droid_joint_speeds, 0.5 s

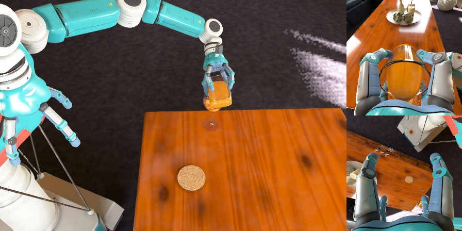R joints 125 32 -67 95 119 -97 5, 354 18 503, 0 0 -100, 0 100 0, 126, tips 0 -73 123, 72 0 123, 0 72 123, -72 0 123. L joints 60 77 -78 46 -6 71 -153, 563 515 248, 43 -75 -51, -44 -67 60, 69, tips 0 42 123, 40 0 123, 0 -41 123, -41 0 123. Torso joints 222. Camera 729 -190 908, -29 60 -74, 92 40 -4

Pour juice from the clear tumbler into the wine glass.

[0.00, 0.00, 0.00, 0.00, 0.00, 0.00, 0.00, 0.00, 0.000, 0.000, 0.000, 0.000, 0.000, 0.000, 0.000, 0.000, 0.000, 0.000, 0.000, 0.000, -0.12, -0.14, 0.12, -0.27, 0.19, 0.24, -0.12, 0.57, 0.000, 0.000, 0.000, 0.000, 0.000, 0.000, 0.000, 0.000, 0.000, 0.000, 0.000, 0.000, 0.000]
